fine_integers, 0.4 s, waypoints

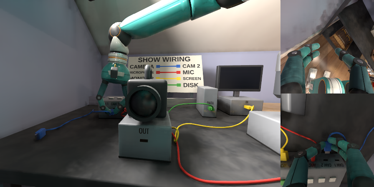R 584 -88 832, 1 13 -99, 19 97 13, 8, tips 0 -12 143, 12 10 144, -12 17 147. L 237 236 547, 68 -18 -72, 23 -87 44, 40, tips 0 29 145, 12 -28 146, -12 -28 146. Base. Camera 178 -32 935, 93 -35 -12, -35 -94 0
58424,-8822,83212,-3020,-31143,-2025,835,0,-1208,14301,1152,999,14399,-1151,1675,14659,23715,23633,54720,25756,5419,9584,4006,0,2931,14535,1152,-2772,14633,-1151,-2798,14647,0,0,0

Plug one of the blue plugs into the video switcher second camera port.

59780,-9444,83024,-2549,-30642,-3256,0,0,1409,12767,1151,-878,13547,-1152,-1002,13398,23713,23635,54719,25756,5420,9583,3979,0,2918,14483,1152,-2746,14640,-1151,-2794,14688,-1,6,2
